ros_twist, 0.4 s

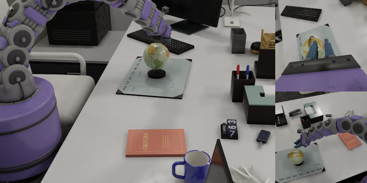R 734 -124 206, 70 29 -65, 38 -93 0, 25. Camera -450 -1176 805, 60 64 -48, 71 -70 -5

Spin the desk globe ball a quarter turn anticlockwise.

twist: {linear: {x: -0.124, y: -0.075, z: 0.109}, angular: {x: 0.00, y: 0.00, z: -0.01}}
gripper: {position: 0.083}
